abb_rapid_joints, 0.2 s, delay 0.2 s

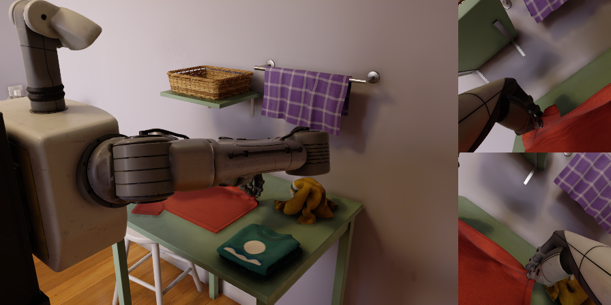R joints 77 36 -87 102 -164 75 -80, 688 -33 51, 42 1 -91, 91 1 42, 0, tips 17 44 135, 26 54 135, 8 55 136, -11 51 132. L joints 55 60 -81 115 -1 -64 100, 688 212 84, 42 1 -91, -91 -1 -42, 0, tips 17 -42 135, 25 -55 136, 6 -55 135, -11 -52 132. Torso joints 649. Base. Camera -284 -734 662, 72 59 -36, 64 -77 0
T_ROB_R: MoveAbsJ [77.2,36.2,-87.0,101.5,-164.2,75.0,-79.6], vmax, fine, tool0;
T_ROB_R: g_MoveTo 0.0;
T_ROB_R: Set_thumb [17.4,43.8,134.9];
T_ROB_R: Set_index [26.0,54.4,135.4];
T_ROB_R: Set_middle [7.9,55.4,136.2];
T_ROB_R: Set_ring [-11.1,50.8,131.6];
T_ROB_L: MoveAbsJ [54.9,60.3,-81.5,115.1,-1.3,-64.0,99.6], vmax, fine, tool0;
T_ROB_L: g_MoveTo 0.0;
T_ROB_L: Set_thumb [17.0,-41.5,135.1];
T_ROB_L: Set_index [25.2,-55.2,136.0];
T_ROB_L: Set_middle [6.2,-54.7,135.4];
T_ROB_L: Set_ring [-11.0,-51.7,131.6];
Set_torso [649.4];
Set_base [0.0,0.0,0.0];

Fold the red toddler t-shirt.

T_ROB_R: MoveAbsJ [96.6,25.0,-117.3,104.0,-163.9,79.9,-46.2], vmax, fine, tool0;
T_ROB_R: Set_thumb [21.0,76.4,119.8];
T_ROB_R: Set_index [21.0,38.3,128.0];
T_ROB_R: Set_middle [5.9,44.2,130.4];
T_ROB_R: Set_ring [-11.1,51.6,131.6];
T_ROB_L: MoveAbsJ [47.2,60.8,-82.1,118.9,-19.3,-68.6,105.6], vmax, fine, tool0;
T_ROB_L: Set_thumb [20.7,-74.6,120.3];
T_ROB_L: Set_index [20.2,-35.1,126.7];
T_ROB_L: Set_middle [5.6,-46.2,130.8];
T_ROB_L: Set_ring [-11.1,-51.9,131.6];
